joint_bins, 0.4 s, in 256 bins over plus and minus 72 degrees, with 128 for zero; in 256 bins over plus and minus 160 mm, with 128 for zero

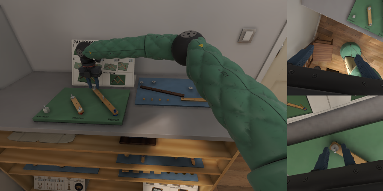R joints 102 2 -105 68 -74 81 75, 867 209 56, 0 -1 -100, -20 -98 1, 33. L joints 169 67 -134 101 122 -116 30, 549 543 485, 0 0 -100, 0 -100 0, 110. Torso joints 538. Base. Head -6 34. Camera 150 -3 465, 82 -10 -57, -11 -99 1

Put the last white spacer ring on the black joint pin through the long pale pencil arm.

133 135 129 136 131 129 128 76 128 128 128 128 128 128 128 255 128 128 128 128 128 128
